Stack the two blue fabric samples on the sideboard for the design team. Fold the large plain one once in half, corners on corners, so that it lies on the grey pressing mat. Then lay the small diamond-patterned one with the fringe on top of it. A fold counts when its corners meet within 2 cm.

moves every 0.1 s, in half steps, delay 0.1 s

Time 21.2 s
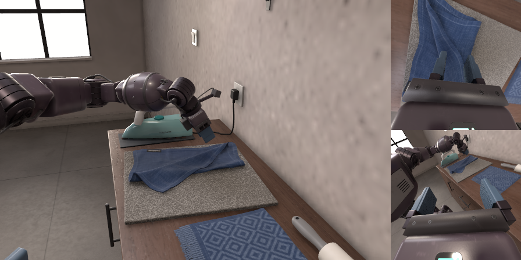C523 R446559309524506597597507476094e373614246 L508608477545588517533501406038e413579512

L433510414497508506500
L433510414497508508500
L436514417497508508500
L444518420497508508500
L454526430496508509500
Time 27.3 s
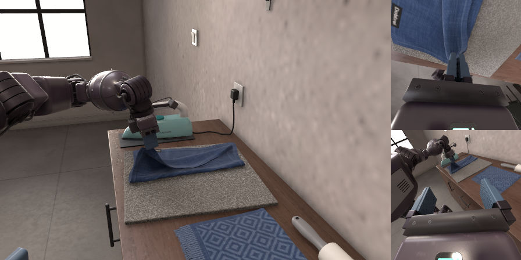C523 R447559309524506597597507476094e373614246 L466607467518598507540499408004e390577515

L470504564506486491500
L473520558506488491500
L476528554506488489500
L474530550508488487500e429536479
L474532550508490487500e429538475
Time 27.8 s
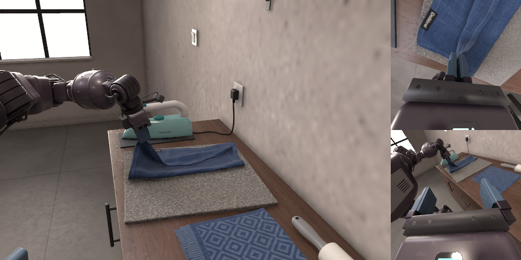C523 R446559309524506597597507476094e373614246 L459611482526595515550500413003e370582512

L477532549508490487500e434530473
L478528543508490489500
L482522533506492491500
L490512519
L497504508
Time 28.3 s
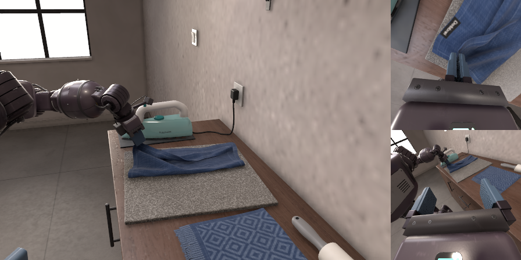C523 R446559309524506597597507475094e373614246 L454618492533592522556500417003e357587507

hold
hold
hold
L498510510500498500500
L495520517502496500500
L492528523502496498500
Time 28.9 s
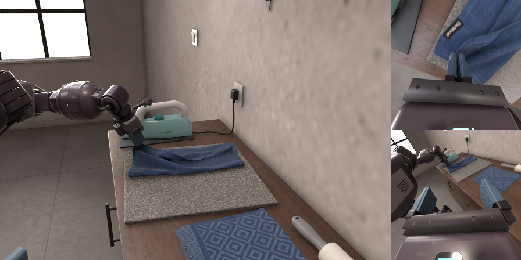C523 R447559309524506597597507476094e373614246 L454620494533592523557500418003e356588506

L492530523502496498500
L494528521
L497524518500496498500
L495522515
L495518513502498500516
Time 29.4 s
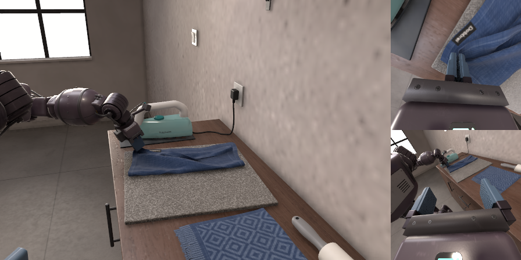C523 R447559309524506597597507476094e373614246 L452627499534591524559500419003e352591503

L498510510
L499504504500500500500
hold
hold
hold
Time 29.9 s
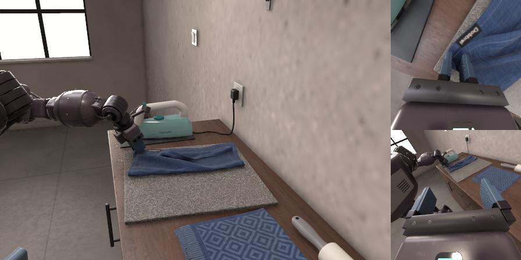C523 R447559309524506597597507476094e373614246 L452628500533591525559500420019e351591503

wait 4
L498498510
L496498520
L496496524
L496492522
L497480518
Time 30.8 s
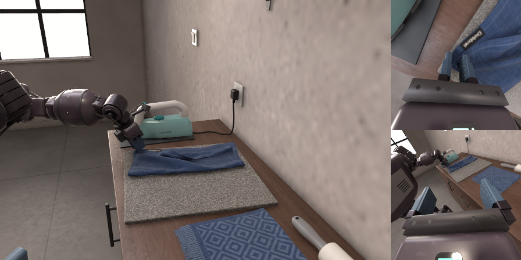C523 R446559309524506597597507476094e373614246 L451627503533591525559500420019e350589503

L500468512
L506452503
L518446493500500500510
L547454488500504498500
L576468486503508496519
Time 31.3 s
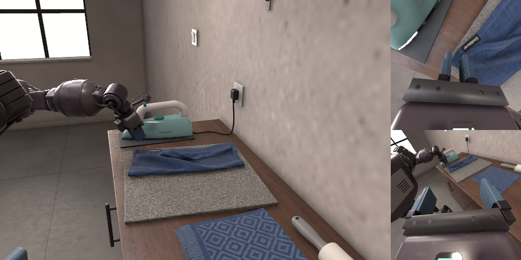C523 R446559309524506597597507476094e373614246 L453617505533591525559500419021e355584507

L594474485503510494500
L600476486503510494504
L602478488503510494500
L603486493503510494500e596488518
L604492499503510494500
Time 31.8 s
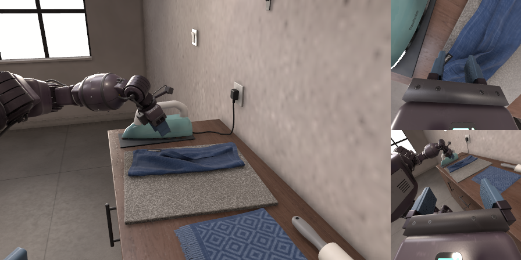C523 R446559309524506597597507475094e373614246 L478610501539589524552500414042e380583513

L603496503503510496500
L605498505503508496500
L607500506503508496500
L605500505501508494500
L601502504501508494500
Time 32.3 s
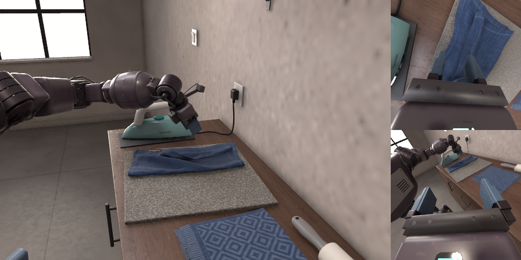C523 R447559309524506597597507475094e372614246 L506610502544587522545500411042e405580513

L591510505503506492500
L579520504506506491500
L566532504506504487500
L558536505507504485500
L546536503505504487500
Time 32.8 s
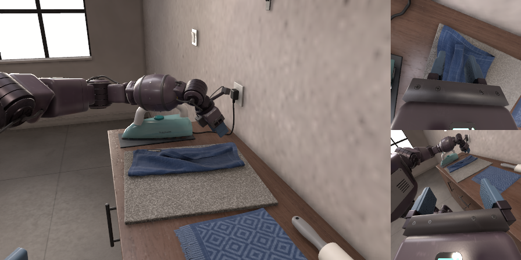C523 R446559309524506597597507475094e372614246 L528614503552582523540500408042e420581509

L532528502504502489500
L516518501
hold
hold
hold
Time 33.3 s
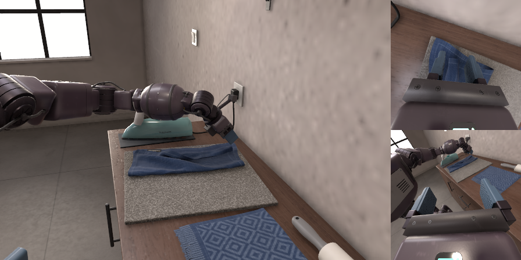C523 R446559309524506597597507475094e372614246 L534619504557578524539500408042e422584508

hold
L500510500
L500522498500502500500
L500530498
L502530500500500498497
L500528500500500498497
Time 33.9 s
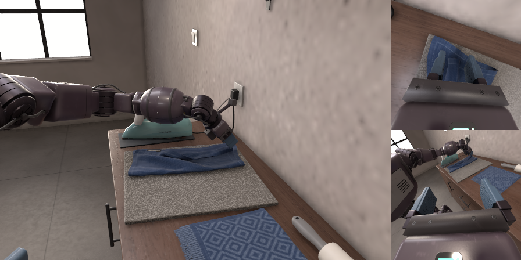C523 R447559309524506597597507476094e372614246 L534624503558578524539500408042e422586507

L500522498
L500514498
hold
hold
L500498500500500500484
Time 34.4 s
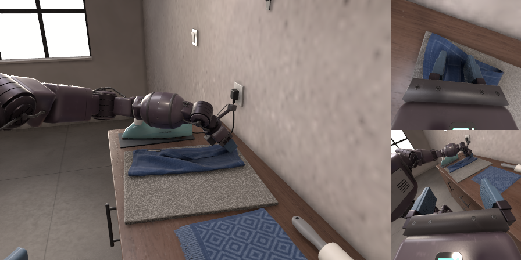C523 R446559309524506597597507476094e372614246 L534628503558578524538500408039e422588507

hold
hold
hold
L500500500500500500490
L500500500500500500490
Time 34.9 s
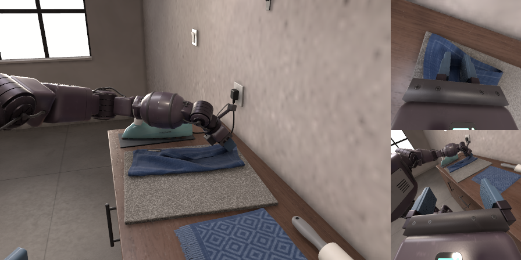C523 R447559309524506597597507476094e372614246 L534627503558578524538500408013e422588507

L500500500500500500493
L500500500500500500493
hold
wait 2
L500500500500500500490
hold
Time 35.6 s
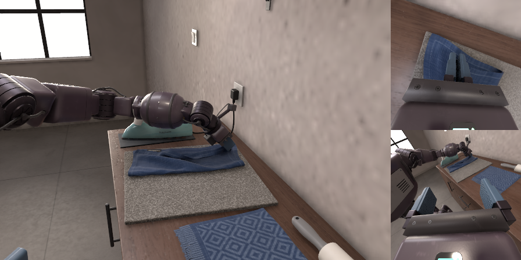C523 R447559309524506597597507476094e372614246 L534627503558578524538500408005e422588507

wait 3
L505486505
L512474512502500498500
L516474523502498498500
L518486532
L522498535
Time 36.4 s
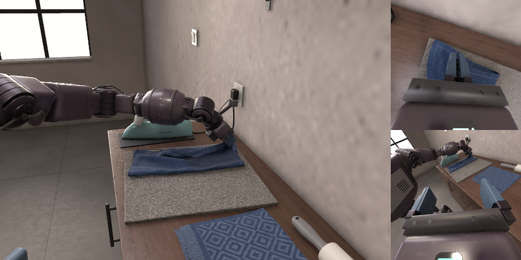C523 R446559309524506597597507476094e372614246 L536623507559577525539500408005e424586506

L520512532500498500500
L516518525
L511520518
L504514509
hold
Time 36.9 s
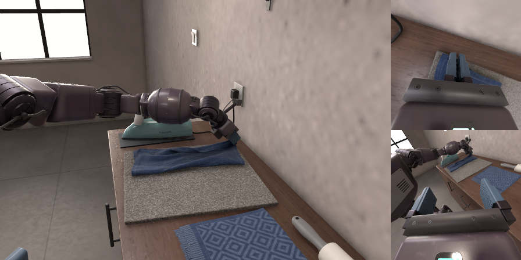C523 R447559309524506597597507475094e372614246 L541627513558577526540500408005e427587505

hold
hold
L500500500500500500514
hold
hold
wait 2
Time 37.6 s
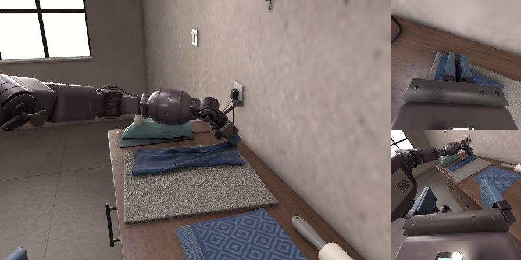C523 R447559309524506597597507476094e372614246 L541627513559577526540500408019e427587505

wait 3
L500500502
L498498512
L496498522
L495500526
L493500527
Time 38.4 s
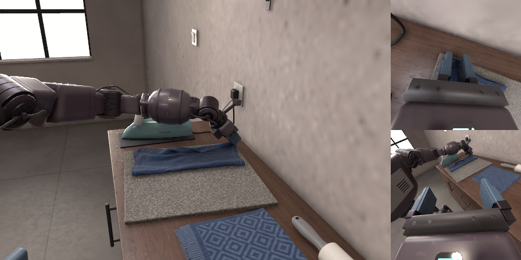C523 R446559309524506597597507476094e372614246 L540627517559577526540500408019e427586505

L493498527
L495494528
L496482524
L495470517500500500503
L493452505
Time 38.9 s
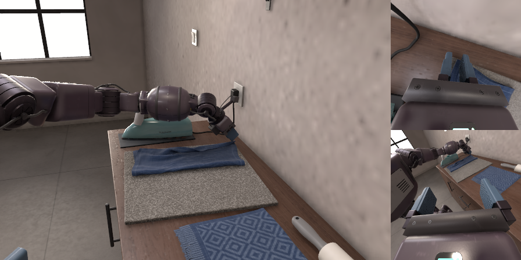C523 R447559309524506597597507476094e372614246 L539623523559577525540500408019e425584507

L492442490
L496456465
L500478443500502500500
L505490432
L505490430500504500500
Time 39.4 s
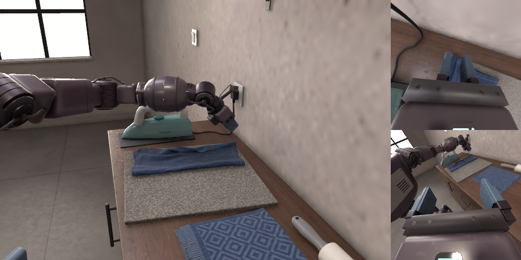C523 R447559309524506597597507476094e372614246 L538614515559577525539500408022e424580508

L505488432
L506490436500504498497
L504494448
L503496464
L502496480
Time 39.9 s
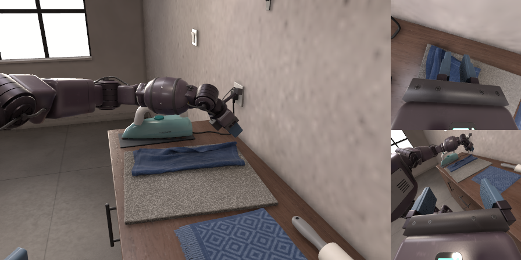C523 R447559309524506597597507476094e372614246 L539612499560576524537500407022e427579507

hold
hold
hold
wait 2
L483508495497498504497
L461518489497498508495
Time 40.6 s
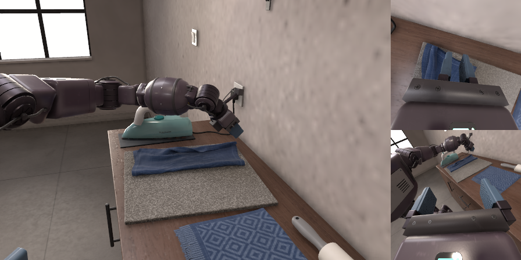C523 R447559309524506597597507475094e372614246 L539612497560576524537500407019e426579507

L442528483494496511500
L433534479493494515500
L427538476493492517496
L429536479493494515500
L442536483496496511500
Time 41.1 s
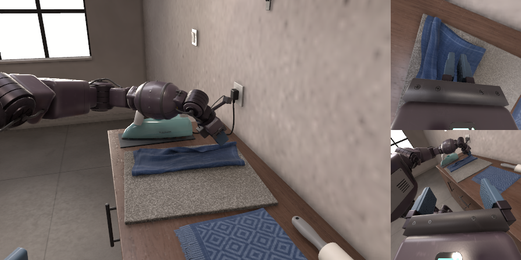C523 R447559309524506597597507476094e372614246 L522620492550584522541500409010e416582510

L457536492
L469534502
L475530512
L485520528
L493508539
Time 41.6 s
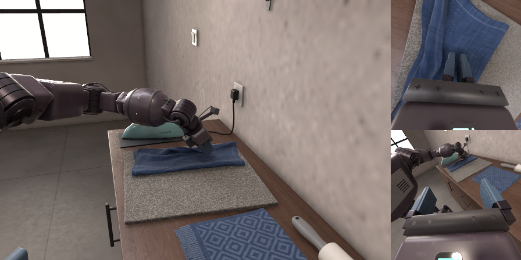C523 R446559309524506597597507476094e372614246 L512628492546586522542500409010e409585511

L497500548500500502500
L499500551
L501500551
L503500551
L505498552
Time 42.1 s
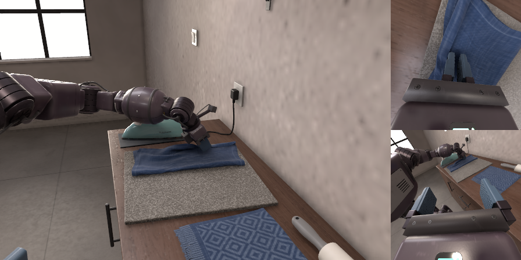C523 R447559309524506597597507476094e372614246 L512628505545587521542500409010e406584512

L507500550
L511498549
L514496547500500500504
L517482540
L521464528500500498506
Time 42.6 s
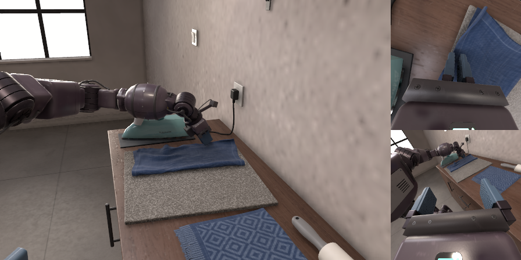C523 R447559309524506597597507475094e372614246 L515628518545587521542500409011e408583512

L527448507501498496500
L534444484503498494503
L539446463503500492500
L542456447503502492500
L540468436503506492500
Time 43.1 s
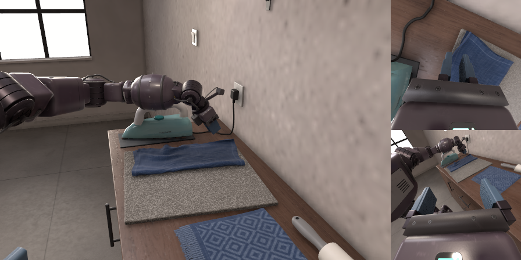C523 R447559309524506597597507476094e372614246 L523615515549584523543499410019e415578512

L537482432503508492500
L531488441503506492500
L522492457503504494500
L513496476
hold
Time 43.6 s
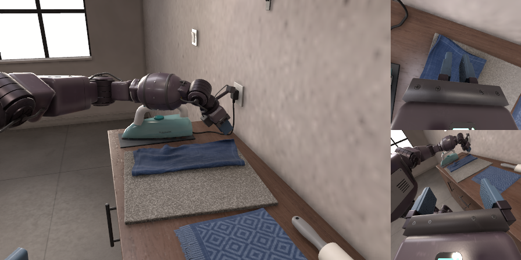C523 R447559309524506597597507476094e372614246 L531611501555580523538500408019e421577510

L500500500
hold
hold
hold
L508514510500500498497
L518528522501500496500
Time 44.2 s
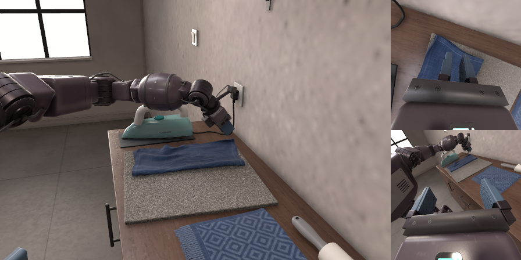C523 R446559309524506597597507475094e372614246 L531611501555580523538500408019e422577510

L529540532501498494500
L534544535503496494500
L532546534503496494493
L529542530503498494500
L518538526
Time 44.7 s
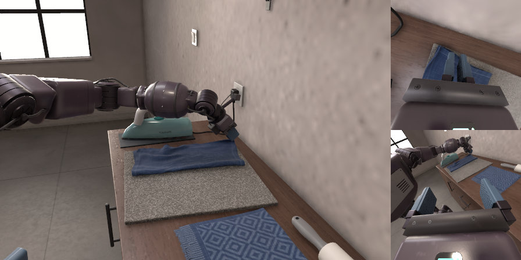C523 R447559309524506597597507475094e372614246 L539622509558577525540500408010e427582506

L510532524
L501520527
L496508532
L494502533
L495502529500498500500
